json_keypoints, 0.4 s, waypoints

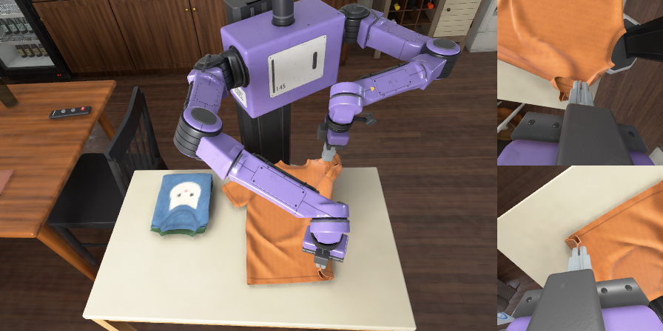R 594 -224 80, 0 0 -100, -74 -68 0, 2. L 362 -44 156, -6 -11 -99, -87 50 0, 3. Base. Camera 856 -489 894, -60 24 -76, 46 88 -9
{"right": {"points": [593.1, -224.3, 199.6, 601.7, -216.7, 79.7, 585.3, -231.8, 79.6]}, "left": {"points": [369.3, -30.6, 274.8, 352.0, -38.3, 155.8, 371.9, -49.7, 155.8]}, "base": [0.0, 0.0, 0.000]}

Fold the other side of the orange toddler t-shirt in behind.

{"right": {"points": [620.4, -201.4, 198.7, 627.9, -193.7, 78.8, 614.7, -208.9, 78.6]}, "left": {"points": [392.1, 8.1, 256.5, 367.6, -13.6, 140.6, 385.4, -23.8, 140.6]}}
